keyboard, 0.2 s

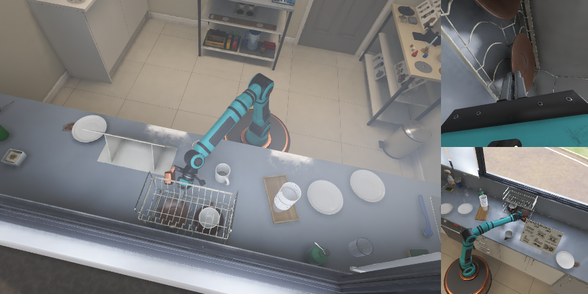R -128 1257 428, -30 57 -76, -21 -82 -53, 3. Base. Camera 1329, 5 86 51, 100 -6 0

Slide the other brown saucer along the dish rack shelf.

> f3 x3
